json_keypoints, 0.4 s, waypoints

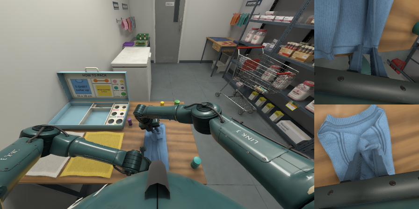R 500 14 38, 12 -33 -94, -2 -95 33, 23. L 254 -16 30, 0 -49 -87, 0 -87 49, 16. Base. Head 0 42. Camera 113 0 608, 74 0 -67, 0 -100 0
{"right": {"points": [485.6, 52.9, 150.6, 499.9, 34.2, 30.9, 499.2, -6.5, 44.9]}, "left": {"points": [253.3, 42.9, 134.8, 253.9, -31.9, 39.2, 253.8, -0.2, 21.3]}, "base": [0.0, 0.0, 0.000], "head": [0.002, 0.732]}

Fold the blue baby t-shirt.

{"right": {"points": [484.6, 57.0, 166.3, 500.0, 42.9, 45.9, 499.1, -0.9, 59.8]}, "left": {"points": [254.1, 57.7, 147.3, 254.7, -16.9, 51.0, 254.6, 19.8, 31.6]}, "base": [-0.2, 0.0, 0.000]}
